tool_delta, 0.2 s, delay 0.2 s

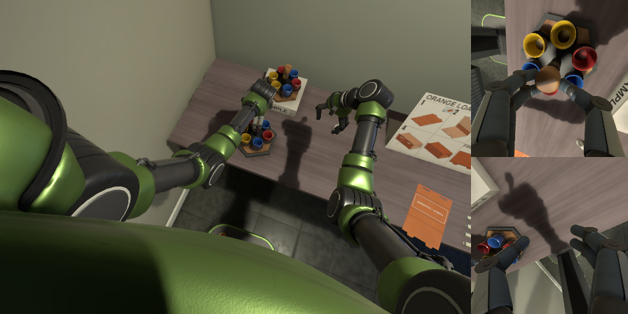R 358 755 466, 1 100 -1, 70 -2 -71, 63, tips 0 -40 145, 12 40 147, -12 39 147. L 99 853 527, -5 98 -19, 25 20 95, 23, tips 0 20 144, 12 -24 147, -12 -16 145. Base. Camera 1816, 0 92 39, 100 0 0

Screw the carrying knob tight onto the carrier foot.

R500500500500500500501t500500500i500501499m500500500 L503500501501500501508t500505500i500495500m500495501 B500500500
